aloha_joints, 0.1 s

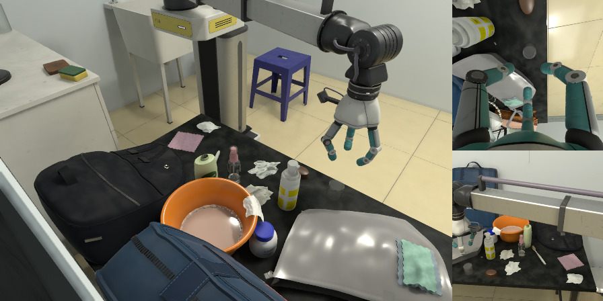R joints -72 268 268 -1 -86 -69, 362 942 901, 4 6 -100, -77 63 1, 52, tips 0 -34 147, 29 17 147, -30 17 147. Torso joints 666. Camera 920 1086 1343, -55 -53 -64, -67 74 -3
[-1.255, 0.268, 0.268, -0.019, -1.504, -1.200, 0.36, 0.000, -0.034, 0.147, 0.029, 0.017, 0.147, -0.030, 0.017, 0.147, 0.666]

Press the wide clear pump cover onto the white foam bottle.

[-1.255, 0.268, 0.268, -0.018, -1.508, -1.200, 0.36, 0.000, -0.034, 0.147, 0.029, 0.017, 0.147, -0.029, 0.017, 0.147, 0.638]
